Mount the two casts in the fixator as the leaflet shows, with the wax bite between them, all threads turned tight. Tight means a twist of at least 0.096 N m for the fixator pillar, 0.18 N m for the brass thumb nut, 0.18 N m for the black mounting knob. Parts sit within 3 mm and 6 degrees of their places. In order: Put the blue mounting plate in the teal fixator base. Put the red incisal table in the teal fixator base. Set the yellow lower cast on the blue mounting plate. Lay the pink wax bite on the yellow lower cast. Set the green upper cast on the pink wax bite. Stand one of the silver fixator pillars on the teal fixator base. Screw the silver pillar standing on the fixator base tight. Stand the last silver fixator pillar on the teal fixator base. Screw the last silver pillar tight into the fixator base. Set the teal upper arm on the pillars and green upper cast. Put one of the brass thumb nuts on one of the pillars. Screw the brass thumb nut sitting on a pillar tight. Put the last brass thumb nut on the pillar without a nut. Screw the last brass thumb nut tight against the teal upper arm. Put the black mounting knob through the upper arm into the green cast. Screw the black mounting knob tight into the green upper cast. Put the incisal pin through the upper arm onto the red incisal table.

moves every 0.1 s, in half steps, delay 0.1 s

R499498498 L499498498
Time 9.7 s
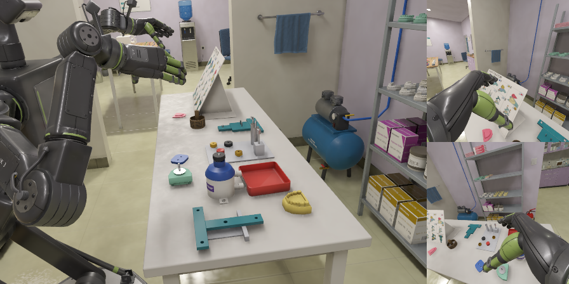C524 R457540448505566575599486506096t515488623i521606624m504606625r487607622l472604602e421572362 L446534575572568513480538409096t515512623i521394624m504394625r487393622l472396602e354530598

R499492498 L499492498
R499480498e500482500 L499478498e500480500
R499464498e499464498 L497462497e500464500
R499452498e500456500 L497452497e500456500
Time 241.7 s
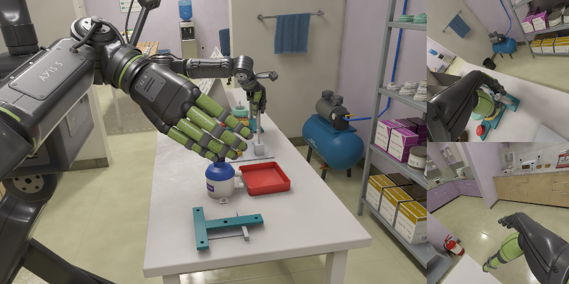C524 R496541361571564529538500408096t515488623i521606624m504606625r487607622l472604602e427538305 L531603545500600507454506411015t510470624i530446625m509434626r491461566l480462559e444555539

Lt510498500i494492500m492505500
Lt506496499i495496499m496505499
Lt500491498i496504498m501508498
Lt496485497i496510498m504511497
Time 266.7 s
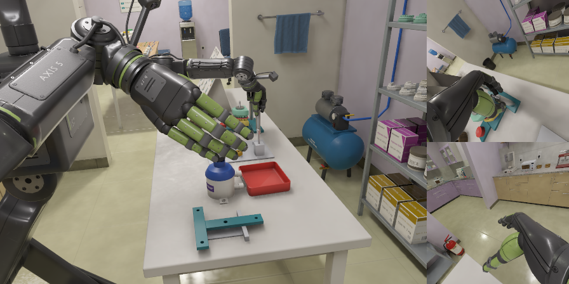C524 R497541361571564529538500408096t515488623i521606624m504606625r487607622l472604602e427538305 L531604546500600507454506411022t515472624i524435625m507435626r490460566l479461559e444555539

Lt499500500i500505500m499506500
Lt500502500i500505500m499506500
Li500505500m500506500
Li500506500m500501499
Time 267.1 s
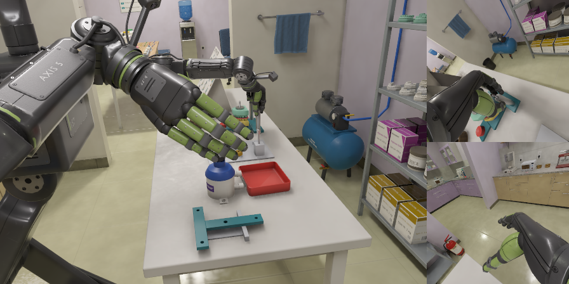C524 R497541361571564529538500408096t515488623i521606624m504606625r487607622l472604602e427538305 L531604546500600507454506411014t515471625i524442626m506442626r490460566l479461559e444555539

Li500506500
Lt500492499i499503499m500505498
Lt501487496i498505497m500508497r500500497l500500497
Lt501488497l501500497
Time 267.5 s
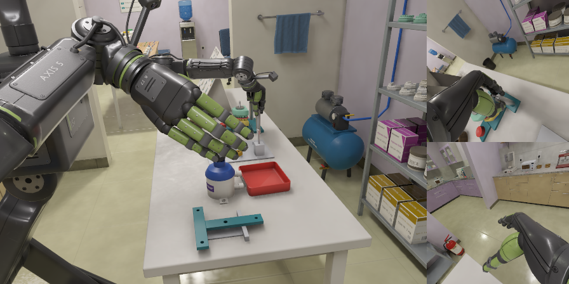C524 R497541362571564529538500408096t515488623i521606624m504606625r487607622l472604602e427538305 L531604546500600507454506411011t515470625i524445626m506443626r490460566l479461559e444555539

Lt501488496i499506497m499508496r500500497
Lt501489497m499508497r500500497l501499498
Ll500500498
Lr500500497l500500498
Li498505498r500500497l500500498
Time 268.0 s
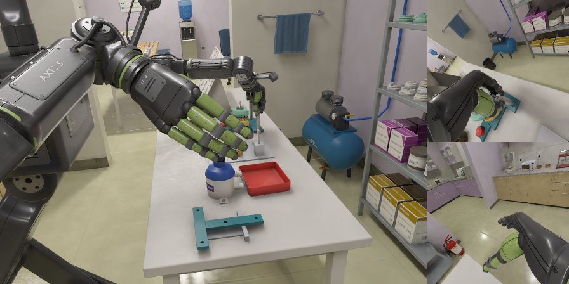C524 R497541362571564529538500408096t515488623i521606624m504606625r487607622l472604602e427538305 L531604546500600507454506411010t515469624i524445625m506444626r491460561l479460555e444555539

Lt501488496i498506498l500499498
L497498500500506500500t501487496m499509496r499499497l500499498
L497498500501514502500l500499498
L497498500501518502500
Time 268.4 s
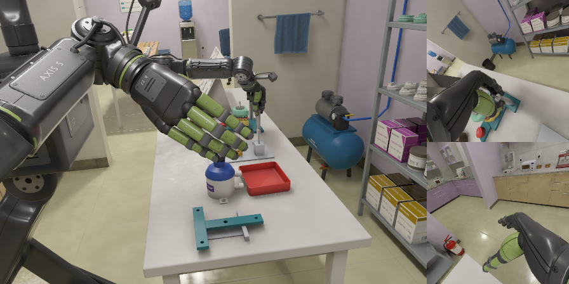C524 R497541361571564529538500408096t515488623i521606624m504606625r487607622l472604602e427538305 L531604546500600507451506413010t515469624i524444625m506444626r490459558l479459552e443555539

L497498500498516501500
L497498500498516501500t500487496r500498499l500499499
L497498500500516500500
L497498500500510500500
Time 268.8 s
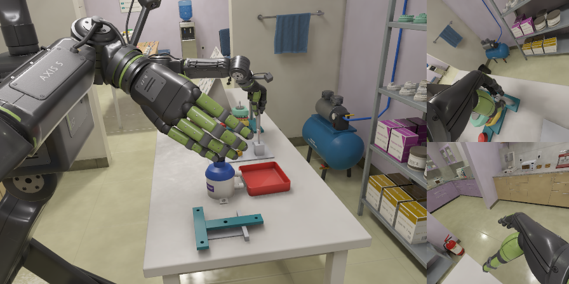C524 R497541362571564529538500408096t515488623i521606624m504606625r487607622l472604602e427538305 L531604546500600507440505420010t516469624i524444625m505445625r490458556l478458551e441555542

Lt498487496
hold
Lt497487496
Lt497485495i499507497m500509495
L497498500500508500500t497484495i498508497
L497496500500514500500t498482494i498509497m500510495
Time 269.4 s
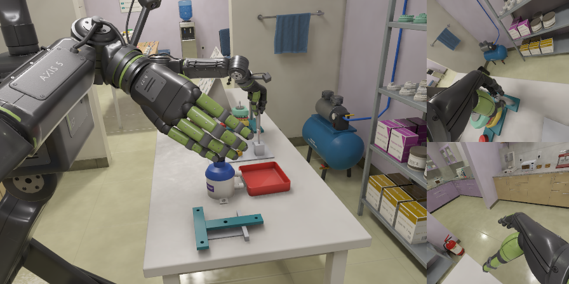C524 R497541361571564529538500408096t515488623i521606624m504606625r487607622l472604602e427538305 L531604546500600507438505422009t516469624i524444625m505445625r490457556l478458551e440555543

L497496500500516500500t498480493i498509496m500511494
L497496500500516500500t498478492i498511496m500512494
L497496500500516500500t498477491i498512495m500513493
L497496500500516500500t497477491
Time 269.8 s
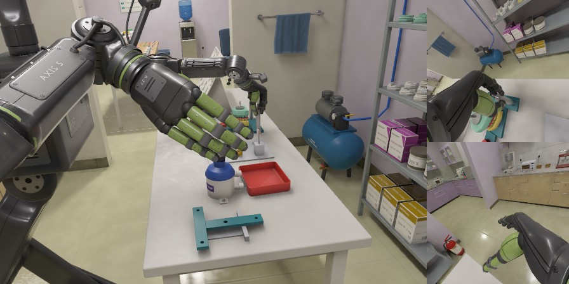C524 R497541362571564529538500408096t515488623i521606624m504606625r487607622l472604602e427538305 L531604546500600507430505429009t517468624i524444625m506445625r490457556l478458551e438555545

L499496498500510500500
hold
Lt494477491i496511495
L499498498500500500500
hold
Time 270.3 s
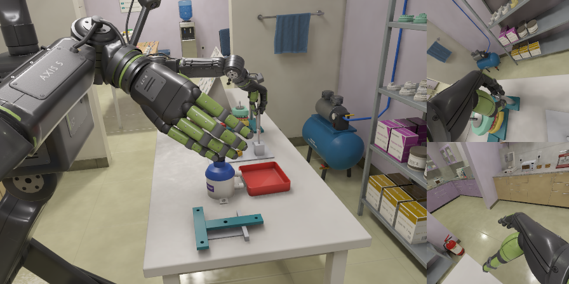C524 R497541362571564529538500408096t515488623i521606624m504606625r487607622l472604602e427538305 L530604546500600507425505434008t519468624i525444625m507446625r490457556l478458551e437555546

hold
Lt493477491m498512493
hold
Lt493476491m499513493
L497496503500508500500t494475490i498512495m500514492
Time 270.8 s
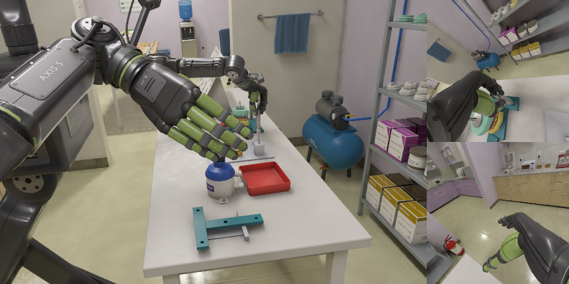C524 R497541362571564529538500408096t515488623i521606624m504606625r487607622l472604602e427538305 L531604546500600507425505434008t517468624i524444625m505446625r490457556l478458551e437555546

L497496500500518500500
L499496498500522500500
L500496497500522500500
L499496496500516500500
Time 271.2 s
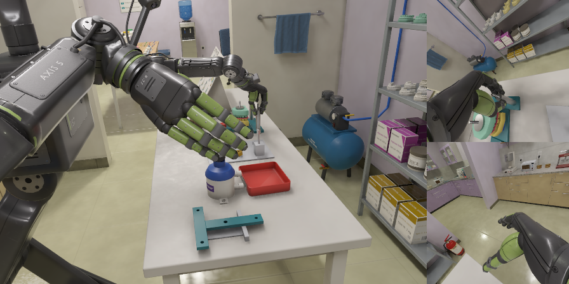C524 R497541362571564529538500408096t515488623i521606624m504606625r487607622l472604602e427538305 L530604546500600508418504444009t519468624i525444625m508446625r490457556l478458551e435555547

hold
Lt491474489i496511496
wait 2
L499496498498508501500
L499496498498514501500
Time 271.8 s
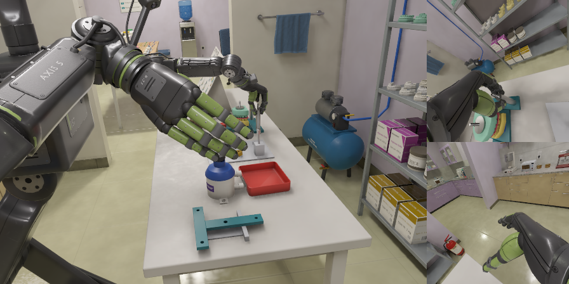C524 R497541362571564529538500408096t515488623i521606624m504606625r487607622l472604602e427538305 L530604546500600508415504448009t518468624i525443625m508446625r490457556l478458551e434555548

L499496498500512500500
hold
hold
L497496497498506501500
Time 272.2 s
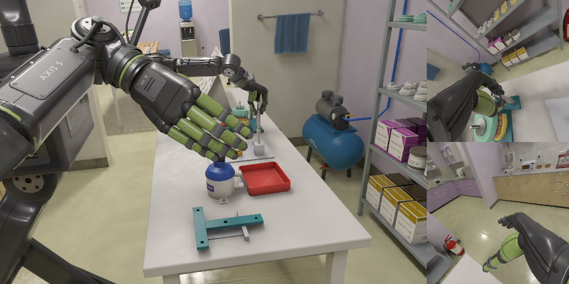C524 R497541362571564529538500408096t515488623i521606624m504606625r487607622l472604602e427538305 L530604546500600508411504454009t518468624i525443625m508446625r490457556l478458551e434555549

L497496497498510501500t490474489
L499496498499508498500
hold
L497496497500502500500
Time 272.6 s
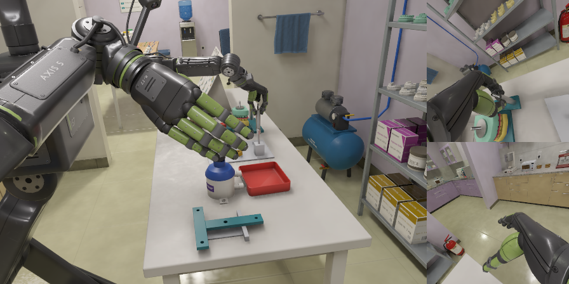C524 R497541362571564529538500408096t515488623i521606624m504606625r487607622l472604602e427538305 L530604546500600508409503458009t518468624i525443625m508446625r490457556l478458551e433555549

hold
hold
L497496497498506501500t489474489
L497496497498510501500
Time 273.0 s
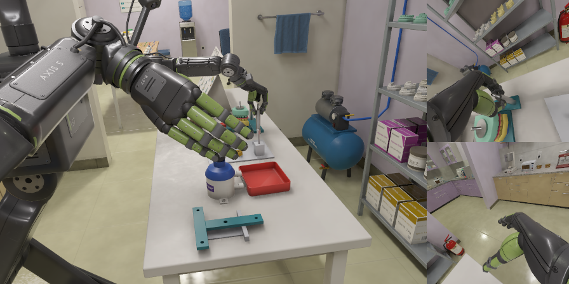C524 R497541362571564529538500408096t515488623i521606624m504606625r487607622l472604602e427538305 L530604546500600508409503459009t518468624i525443626m508446625r490457556l478458551e433555549

L497496497500508500500
L497496497t512479492i496516494m497512494
hold
Lm497512495
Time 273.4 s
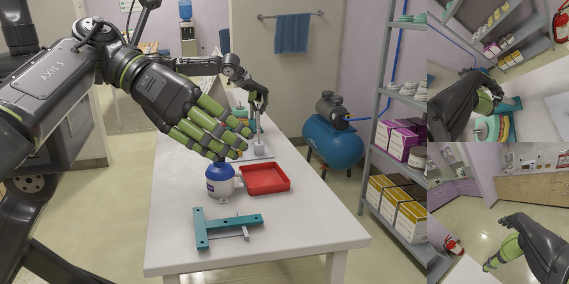C524 R497541362571564529538500408096t515488623i521606624m504606625r487607622l472604602e427538305 L531604546500600508407503463000t504457620i523446625m508448624r490457556l478458551e433555550

L497498500t512482493i497514494
Lt512482493i497515494m498514493
Lt512481493
L496498498
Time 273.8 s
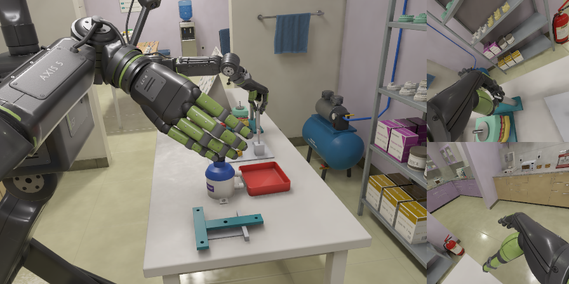C524 R497541362571564529538500408096t515488623i521606624m504606625r487607622l472604602e427538305 L531604546501600507407503463000t505458620i525447625m504449625r490457556l478458551e433555550

hold
Lt511487495i497508496m503509494r500500501l500501501
Lt510502501i499496500m503497498r500501504l501502505
Lt507517503i499485501m502483501r500502508
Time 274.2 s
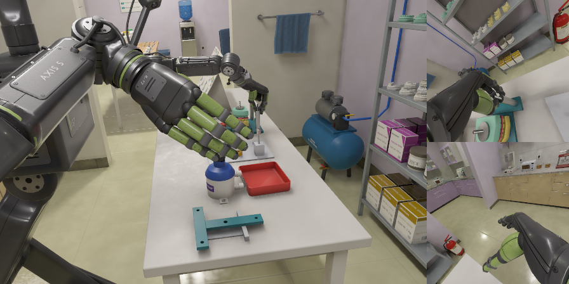C524 R497541362571564529538500408096t515488623i521606624m504606625r487607622l472604602e427538305 L531604546500600508407503463000t505458621i525447625m504449625r490457557l478458551e433555550

Lt507520503i500484501m501485501r500501505l501502506
Lt509521503i499486500m501485501l500501504
Lt507512501i499494499m501493500r500500502l500501503
Lt502502501m501497500
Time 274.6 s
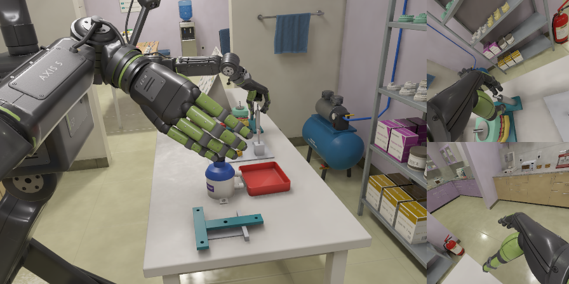C524 R496541362571564529538500408096t515488623i521606624m504606625r487607622l472604602e427538305 L531604546500600508407503463033t515479624i524430626m506431625r490459563l478461558e433555550

Lt499497500r500500502
Lr500500502
hold
Lr500501501
Lt500499500
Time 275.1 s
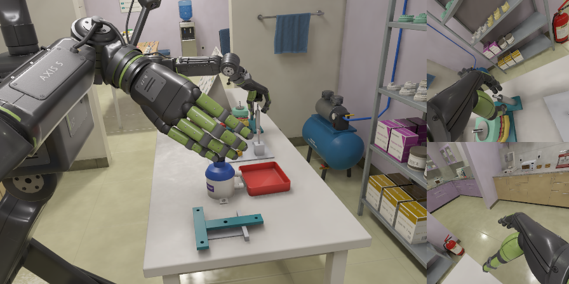C524 R497541362571564529538500408096t515488623i521606624m504606625r487607622l472604602e427538305 L531604546500600508407503463033t515477624i523429625m507429626r490460566l478461559e433555549

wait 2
L497482500
L494468499
L494460499
L496464501
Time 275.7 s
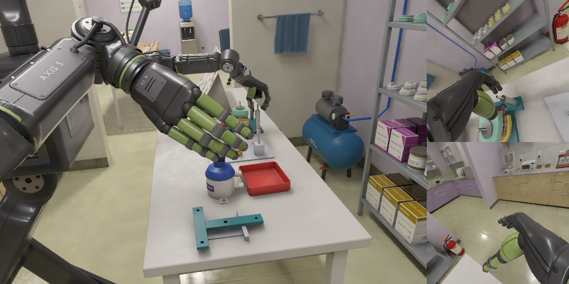C524 R497541362571564529538500408096t515488623i521606624m504606625r487607622l472604602e427538305 L530600546500600508407503463032t515477624i523429625m507429626r490460566l478461559e432554550

L498476501
hold
hold
hold
L499518496
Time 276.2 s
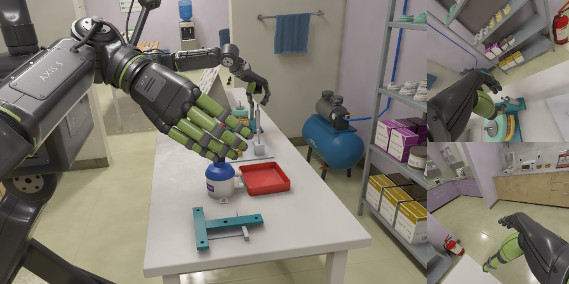C524 R497541362571564529538500408096t515488623i521606624m504606625r487607622l472604602e427538305 L530596546500600508407503463032t515477624i523429625m507429626r490460566l478461559e433552550

L502538493
L502538496
L499528498
L497514500
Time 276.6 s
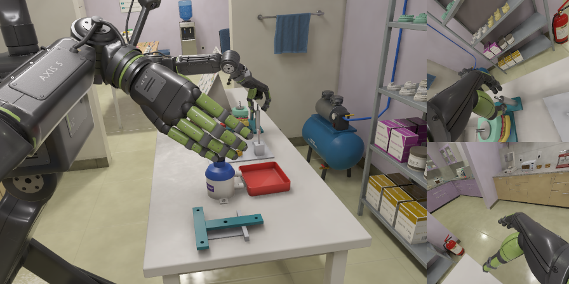C524 R497541362571564529538500408096t515488623i521606624m504606625r487607622l472604602e427538305 L531602545500600508407503463032t515477624i523429625m507429626r490460566l478461559e433555549

hold
hold
Lt500495500i500504500m500506500
hold
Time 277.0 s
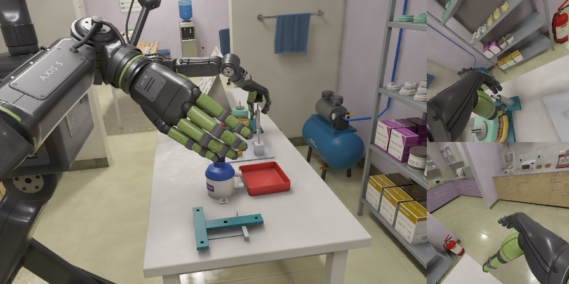C524 R497541362571564529538500408096t515488623i521606624m504606625r487607622l472604602e427538305 L531604545500600508407503463032t515477624i523430625m507430626r490460566l478461559e433556549

L497496500i500504500m500506500
Lt500501500i500504500m500506500
Lm500506500
Li500504501m500506500
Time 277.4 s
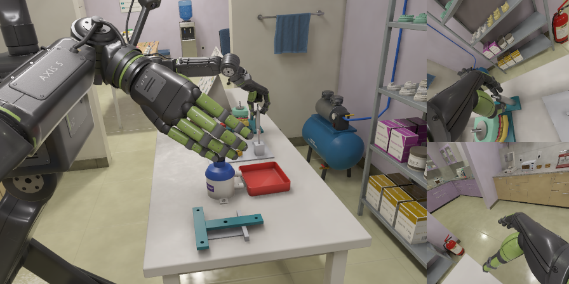C524 R497541362571564529538500408096t515488623i521606624m504606625r487607622l472604602e427538305 L531604545500600508407503463022t515474624i523435625m507438626r490460566l478461559e433556549

Li500504500m500506500
Li500505500m500506500
Li500506500m500506500
Li500505500m500505499
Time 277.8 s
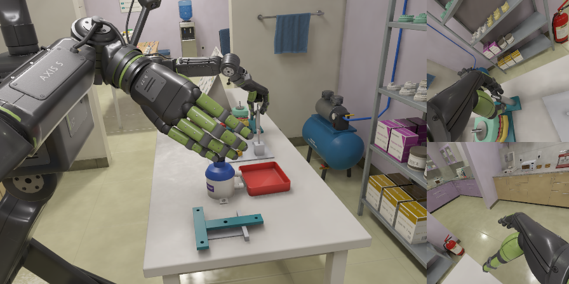C524 R497541362571564529538500408096t515488623i521606624m504606625r487607622l472604602e427538305 L531604545500600508407503463017t515475624i523440626m507446626r490460566l478461559e433556549

Li500506500m500502499
Li500506500
Lt500496499i500502499m500502499
Lt500491498i499503498m499505498r500500498l500499499
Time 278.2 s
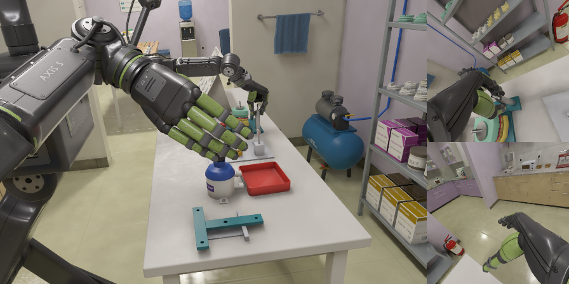C524 R497541362571564529538500408096t515488623i521606624m504606625r487607622l472604602e427538305 L531604545500600508407503463013t515475624i524445627m507447626r490460566l478461559e433556549

Lt501487497i498505497m499506497r500500497l501500497
Lt501487497i498506497m499507497r500500497l501499497
Li499507497r500500497
Lr500500497l501499498
Lr500500497l500500498
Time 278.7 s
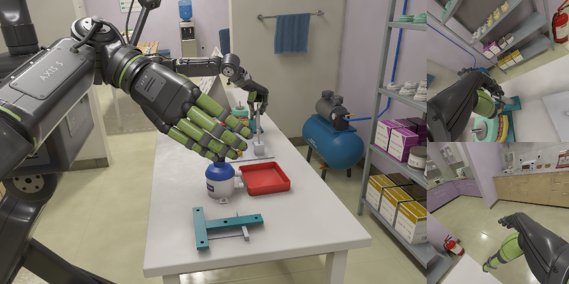C524 R497541362571564529538500408096t515488623i521606624m504606625r487607622l472604602e427538305 L531604545500600508407503463010t515472624i524445625m506449625r490460563l479460556e433556549

L499496498r500500497l500500498
hold
Li498507498r500499497l500499498
hold
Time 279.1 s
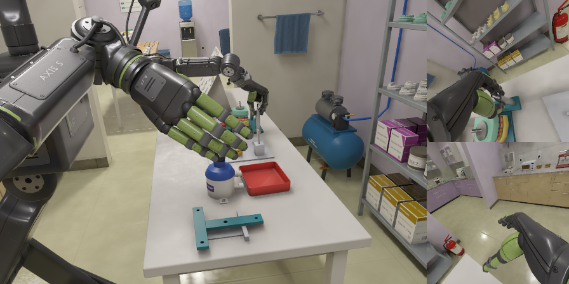C524 R497541362571564529538500408096t515488623i521606624m504606625r487607622l472604602e427538305 L531604545500600508407503463009t515472624i524445625m506450625r490460559l479460554e433556549

hold
L500496497r499499499l500499499
hold
Lt501487497m500506497r500499499l500499499
Lt502485496i498507497m500507496r500498499
Lt502483496i498508497m499508496
Lt501491498i499504498m499504498r499500500
Lt499500500i501500500m499500500r500501500
Lt500502500i500498500m500497500
